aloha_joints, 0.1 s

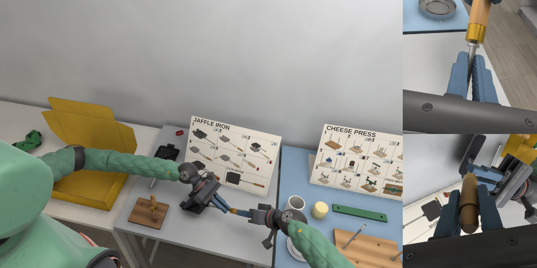R joints 77 82 -105 123 -50 34 153, 559 -307 191, 12 80 -58, -58 54 61, 20. L joints 47 25 -77 107 -91 35 -42, 570 -234 144, -15 -91 -39, -99 16 0, 8. Torso joints 843. Base. Camera 45 -408 1136, 61 33 -72, 46 -89 -1
[0.825, 0.433, -1.342, 1.873, -1.580, 0.615, -0.739, 0.07, 1.342, 1.424, -1.838, 2.154, -0.879, 0.585, 2.669, 0.19, 0.843, 0.000, 0.000, 0.000]

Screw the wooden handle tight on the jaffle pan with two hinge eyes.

[0.825, 0.434, -1.343, 1.874, -1.580, 0.615, -0.737, 0.00, 1.342, 1.427, -1.840, 2.158, -0.890, 0.574, 2.677, 0.32, 0.843, 0.000, 0.000, 0.000]
